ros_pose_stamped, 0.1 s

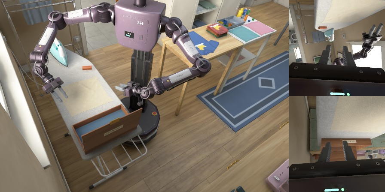R 564 -300 969, 24 71 -66, -94 34 3, 30. L 404 2 1032, -26 -91 -33, 91 -35 24, 30. Base. Camera 1251 348 1939, -67 -14 -73, -29 95 8
right_pose: {position: {x: 0.5643, y: -0.3005, z: 0.9689}, orientation: {x: -0.517, y: 0.750, z: 0.248, w: 0.329}}
right_gripper: {position: 0.0300}
left_pose: {position: {x: 0.4044, y: 0.0025, z: 1.0321}, orientation: {x: 0.707, y: 0.404, z: -0.415, w: 0.405}}
left_gripper: {position: 0.0299}
base: {forward: 0.0000, left: 0.0000, turn_left: 0.000}

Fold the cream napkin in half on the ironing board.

right_pose: {position: {x: 0.5631, y: -0.2958, z: 0.9604}, orientation: {x: -0.618, y: 0.720, z: 0.163, w: 0.271}}
left_pose: {position: {x: 0.3903, y: -0.0546, z: 1.0115}, orientation: {x: 0.818, y: 0.294, z: -0.343, w: 0.357}}
